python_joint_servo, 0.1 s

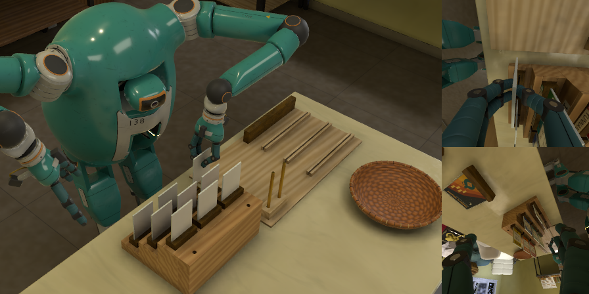R joints 72 119 -56 111 136 -70 -144, 379 -391 1095, 22 42 -88, -89 45 -1, 126, tips 0 -75 146, 12 74 147, -12 74 147. L joints 96 55 -88 130 -96 64 102, 316 59 891, -3 -20 -98, 99 9 -5, 0, tips 0 7 145, 12 -8 146, -12 -8 146. Torso joints 467. Base. Camera 1231 -852 2025, -52 56 -64, 70 71 5
right.servo_j([1.256, 2.080, -0.981, 1.932, 2.366, -1.215, -2.509])
right.gripper.move(0.126)
right.move_thumb(0.000, -0.075, 0.146)
right.move_index(0.012, 0.074, 0.147)
right.move_middle(-0.012, 0.074, 0.147)
left.servo_j([1.678, 0.955, -1.536, 2.276, -1.670, 1.111, 1.779])
left.gripper.move(0.000)
left.move_thumb(0.000, 0.007, 0.145)
left.move_index(0.012, -0.008, 0.146)
left.move_middle(-0.012, -0.008, 0.146)
torso.move(0.467)
base.move(0.000, 0.000, 0.000)

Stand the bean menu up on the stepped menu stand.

right.servo_j([1.256, 2.080, -0.982, 1.933, 2.368, -1.213, -2.509])
left.servo_j([1.699, 0.826, -1.516, 2.172, -1.649, 1.120, 1.805])
left.move_thumb(0.000, -0.017, 0.131)
left.move_index(0.012, 0.010, 0.137)
left.move_middle(-0.012, 0.010, 0.137)
